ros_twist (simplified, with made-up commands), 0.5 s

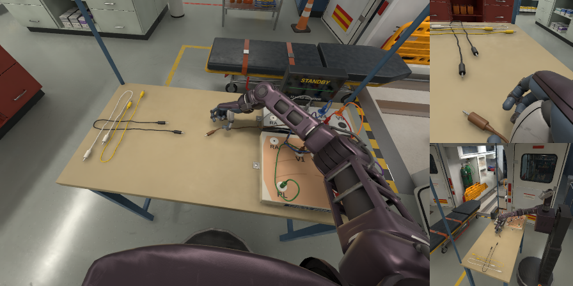R 517 52 884, -45 33 -83, 59 81 0, 21, tips 14 16 90, 14 62 92, 5 37 62, -8 34 55, -18 33 50. Base. Head 8 57. Camera 121 8 1384, 54 8 -84, 14 -99 0

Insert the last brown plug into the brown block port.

twist: {linear: {x: -0.006, y: 0.015, z: -0.021}, angular: {x: 0.03, y: 0.05, z: 0.02}}
gripper: {position: 0.019}
thumb: {thumb_x: 0.001, thumb_y: 0.006, thumb_z: -0.001}
index: {index_x: 0.000, index_y: -0.005, index_z: 0.000}
middle: {middle_x: 0.000, middle_y: 0.000, middle_z: 0.000}
ring: {ring_x: 0.000, ring_y: 0.000, ring_z: 0.000}
little: {little_x: 0.000, little_y: 0.000, little_z: 0.000}
cmd_vel: {linear: {x: 0.000, y: 0.000}, angular: {z: 0.000}}
head: {pan: 0.00, tilt: 0.00}
